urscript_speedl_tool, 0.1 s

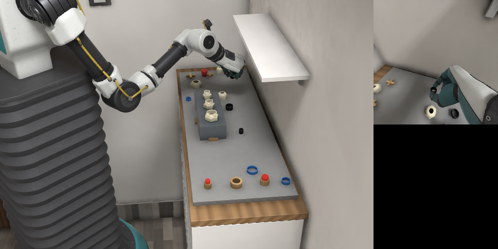R 139 689 1400, 2 90 45, 100 -1 -3, 3, tips 15 34 124, 15 61 125, 7 44 67, -10 41 59, -22 41 53. Base. Camera 796, -2 54 84, 100 3 0

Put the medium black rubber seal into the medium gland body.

speedl(in_tool([-0.002, -0.004, -0.005, 0.00, 0.00, 0.00]), a=5)
rq_move(255)
set_thumb([0.000, 0.000, 0.000])
set_index([0.000, 0.000, 0.000])
set_middle([0.000, 0.000, 0.000])
set_ring([0.000, 0.000, 0.000])
set_little([0.000, 0.000, 0.000])
set_base([-0.153, 0.026, -0.39])
